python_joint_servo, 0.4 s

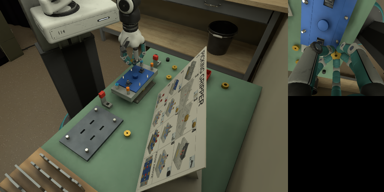R joints -33 15 144 0 21 -133, 322 171 107, 0 0 -100, -97 23 0, 19, tips 0 -17 146, 16 -7 146, 12 13 146, -9 15 146, -17 -4 146. Torso joints 775. Base. Camera 938 -186 636, -57 38 -73, 57 82 -2
arm.servo_j([-0.578, 0.266, 2.506, -0.004, 0.371, -2.326])
arm.gripper.move(0.019)
arm.move_thumb(0.000, -0.017, 0.146)
arm.move_index(0.016, -0.007, 0.146)
arm.move_middle(0.012, 0.013, 0.146)
arm.move_ring(-0.009, 0.015, 0.146)
arm.move_little(-0.017, -0.004, 0.146)
torso.move(0.775)
base.move(0.000, 0.000, 0.000)

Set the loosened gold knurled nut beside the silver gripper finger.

arm.servo_j([-0.687, 0.252, 2.503, 0.015, 0.385, -1.520])
arm.gripper.move(0.004)
arm.move_thumb(0.000, -0.004, 0.138)
arm.move_index(-0.006, 0.001, 0.131)
arm.move_middle(-0.004, -0.002, 0.133)
arm.move_ring(0.005, -0.002, 0.133)
arm.move_little(0.005, 0.000, 0.133)
